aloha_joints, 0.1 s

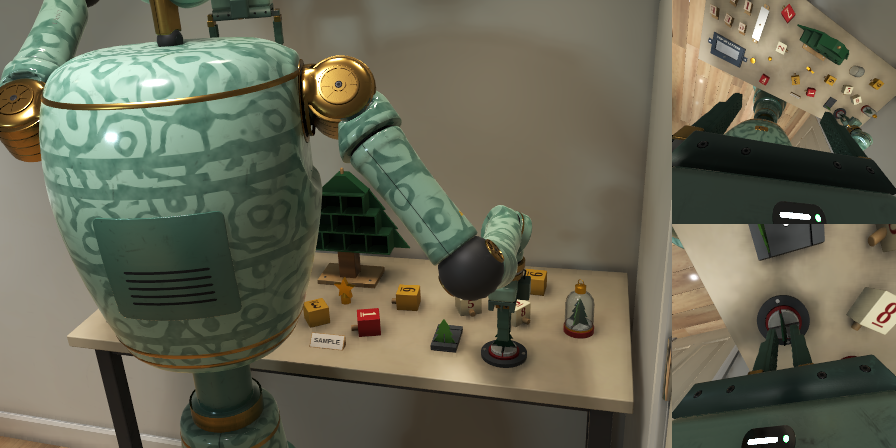R joints -34 31 27 104 71 -97 -61, 171 -502 855, 1 1 -100, 97 -26 1, 18. L joints 128 1 -99 73 164 -114 108, 410 -42 1358, 0 0 -100, 0 -100 0, 110. Torso joints 474. Base. Camera -1073 -317 1633, 91 8 -40, 5 -99 -8
[2.230, 0.022, -1.726, 1.279, 2.864, -1.997, 1.888, 1.00, -0.595, 0.544, 0.474, 1.821, 1.233, -1.686, -1.058, 0.17, 0.474, 0.000, 0.000, 0.000]

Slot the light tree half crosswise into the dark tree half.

[2.231, 0.022, -1.726, 1.280, 2.864, -1.996, 1.888, 1.00, -0.599, 0.543, 0.476, 1.826, 1.233, -1.687, -1.057, 0.17, 0.474, 0.000, 0.000, 0.000]
